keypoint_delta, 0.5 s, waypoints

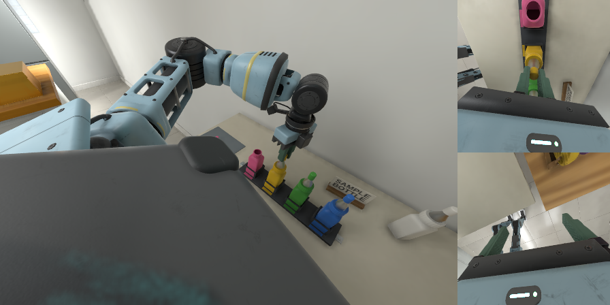R 413 309 -252, 1 100 0, 52 -1 -85, 110. L 181 366 333, -1 100 1, 87 0 50, 17. Base. Head 58 47. Camera 560, 0 73 69, 100 0 0

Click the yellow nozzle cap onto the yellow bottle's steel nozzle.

R500500500 L499512499486499493515499509 B500500500
